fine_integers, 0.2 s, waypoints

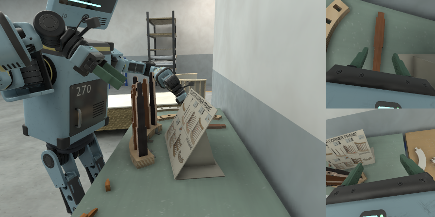R 437 -296 389, 70 32 -64, 42 -91 1, 100. L 484 394 114, 56 13 -82, 24 -97 1, 66. Base. Camera 751 -790 471, -34 90 -27, 94 35 -2
43672,-29578,38939,-26331,-5814,-12325,10011,48372,39438,11360,-29176,-3613,-9275,6569,0,0,0

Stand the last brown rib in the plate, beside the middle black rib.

43725,-29479,39044,-26341,-5785,-12304,10011,49890,39802,7954,-28783,-4681,-8999,6569,1,-27,2
